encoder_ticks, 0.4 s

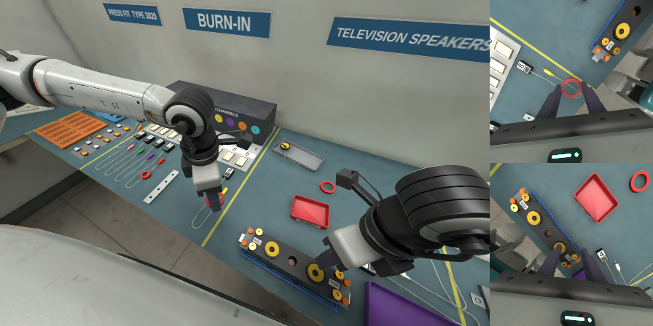R joints 92 43 -92 139 -92 88 62, 287 -133 96, 3 2 -100, 56 -83 0, 50. L joints 107 48 -106 130 -84 80 22, 339 173 106, 1 0 -100, -84 -55 0, 50. Torso joints 331. Base. Camera 145 25 499, 64 21 -74, 31 -95 0
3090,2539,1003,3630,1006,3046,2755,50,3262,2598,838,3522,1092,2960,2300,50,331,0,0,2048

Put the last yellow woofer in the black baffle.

3074,2695,1012,3544,946,3018,2703,40,3262,2598,838,3522,1092,2960,2300,45,331,0,0,2048
